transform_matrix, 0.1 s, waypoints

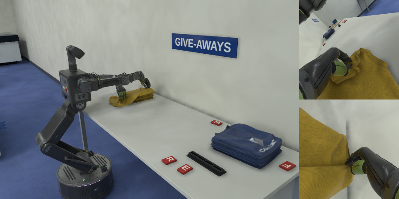R 728 -26 94, 40 -19 -90, 53 85 5, 0, tips 14 55 118, 21 55 125, 2 56 126, -12 50 121, -28 51 110. L 430 -17 49, -4 -21 -98, 13 97 -22, 0, tips 16 -48 121, 23 -60 127, 6 -56 125, -13 -49 122, -28 -51 109. Base. Camera -569 -2020 828, 52 78 -34, 83 -56 -3
right matrix: -0.749 0.532 0.395 0.728 0.498 0.845 -0.194 -0.026 -0.437 0.051 -0.898 0.094; gripper: 0.000; thumb: 0.014 0.055 0.118; index: 0.021 0.055 0.125; middle: 0.002 0.056 0.126; ring: -0.012 0.050 0.121; little: -0.028 0.051 0.110
left matrix: -0.990 0.133 -0.036 0.430 0.138 0.967 -0.214 -0.017 0.006 -0.217 -0.976 0.049; gripper: 0.000; thumb: 0.016 -0.048 0.121; index: 0.023 -0.060 0.127; middle: 0.006 -0.056 0.125; ring: -0.013 -0.049 0.122; little: -0.028 -0.051 0.109
base: 0.000 0.000 0.000

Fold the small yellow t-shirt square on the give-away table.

right matrix: -0.749 0.532 0.395 0.728 0.496 0.846 -0.196 -0.025 -0.439 0.049 -0.897 0.094; thumb: 0.021 0.080 0.100; index: 0.019 0.031 0.113; middle: 0.005 0.042 0.119; ring: -0.013 0.050 0.122; little: -0.028 0.052 0.110
left matrix: -0.990 0.136 -0.036 0.430 0.141 0.966 -0.215 -0.016 0.006 -0.218 -0.976 0.046; thumb: 0.022 -0.080 0.099; index: 0.019 -0.030 0.112; middle: 0.005 -0.043 0.119; ring: -0.013 -0.050 0.122; little: -0.027 -0.052 0.109
